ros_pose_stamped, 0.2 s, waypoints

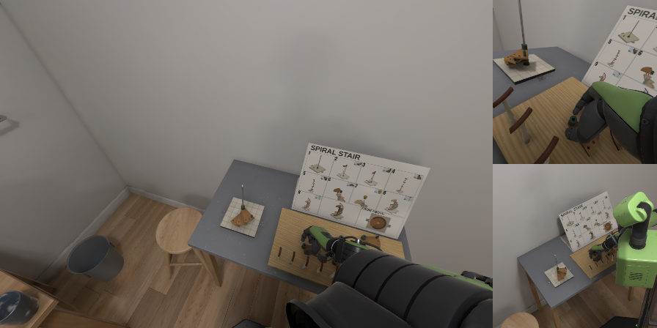R 278 -375 29, 14 27 -95, 89 -45 1, 18, tips 15 24 124, 15 70 125, 6 44 74, -10 40 66. Base. Head -29 46. Camera 121 -39 774, 61 -33 -72, -48 -88 0
pose: {position: {x: 0.2776, y: -0.3746, z: 0.0293}, orientation: {x: -0.842, y: -0.516, z: -0.135, w: 0.079}}
gripper: {position: 0.0175}
thumb: {thumb_x: 0.0150, thumb_y: 0.0242, thumb_z: 0.1241}
index: {index_x: 0.0154, index_y: 0.0699, index_z: 0.1252}
middle: {middle_x: 0.0065, middle_y: 0.0435, middle_z: 0.0738}
ring: {ring_x: -0.0100, ring_y: 0.0404, ring_z: 0.0658}
base: {forward: 0.0000, left: 0.0000, turn_left: 0.000}
head: {pan: -0.499, tilt: 0.801}

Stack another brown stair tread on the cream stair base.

pose: {position: {x: 0.2776, y: -0.3745, z: 0.0292}, orientation: {x: -0.842, y: -0.516, z: -0.134, w: 0.081}}
gripper: {position: 0.0116}
thumb: {thumb_x: 0.0150, thumb_y: 0.0281, thumb_z: 0.1241}
index: {index_x: 0.0154, index_y: 0.0659, index_z: 0.1252}
middle: {middle_x: 0.0064, middle_y: 0.0436, middle_z: 0.0740}
ring: {ring_x: -0.0100, ring_y: 0.0404, ring_z: 0.0651}
